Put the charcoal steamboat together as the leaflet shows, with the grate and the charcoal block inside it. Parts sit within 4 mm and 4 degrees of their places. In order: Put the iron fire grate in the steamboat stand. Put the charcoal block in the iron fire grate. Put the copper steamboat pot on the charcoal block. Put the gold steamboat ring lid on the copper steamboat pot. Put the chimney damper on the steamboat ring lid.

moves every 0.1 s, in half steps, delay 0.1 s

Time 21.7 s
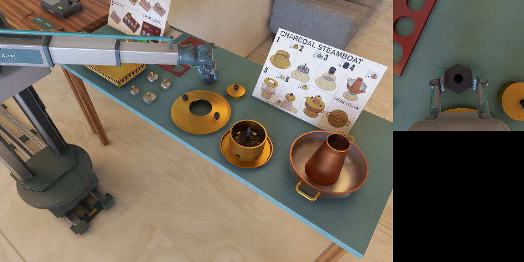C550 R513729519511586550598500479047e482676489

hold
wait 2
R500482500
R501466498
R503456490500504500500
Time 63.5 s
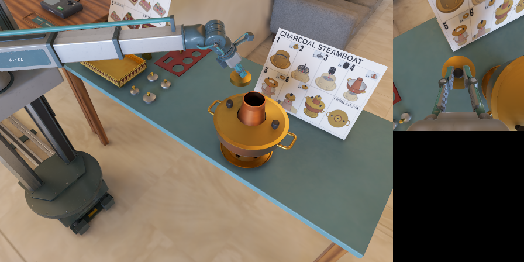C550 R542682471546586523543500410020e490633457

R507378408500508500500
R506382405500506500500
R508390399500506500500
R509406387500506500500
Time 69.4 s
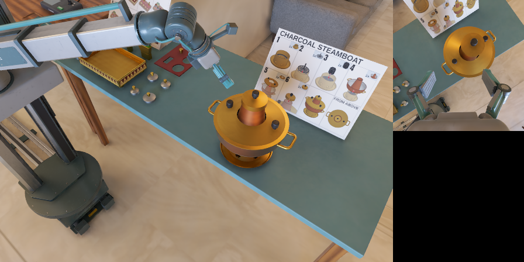C550 R520646423548586519536501407096e469604418

done
